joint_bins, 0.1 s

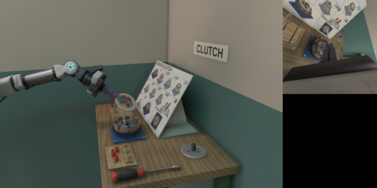R joints -90 92 77 113 59 48 -42, 747 118 170, 61 -59 -53, 12 -59 80, 1. Torso joints 572. Base. Camera 345 -682 464, 53 79 -31, 82 -57 -2

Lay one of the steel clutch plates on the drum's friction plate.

120 122 140 142 136 104 110 1 128 128 128 128
